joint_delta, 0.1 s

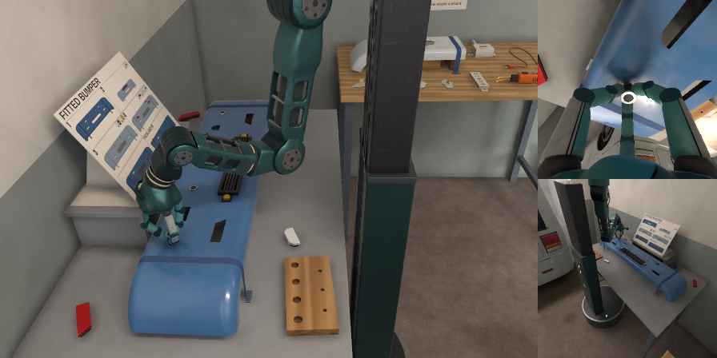R joints -37 4 116 -18 -87 -152, 381 188 139, -5 0 -100, -100 -8 5, 13, tips 0 -14 151, 14 8 151, -13 7 151. Torso joints 777. Base. Camera 42 989 845, 10 -82 -56, -99 -9 -6

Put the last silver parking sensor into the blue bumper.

R500496491500513504487t500504499i492496496m508497497 B500500500
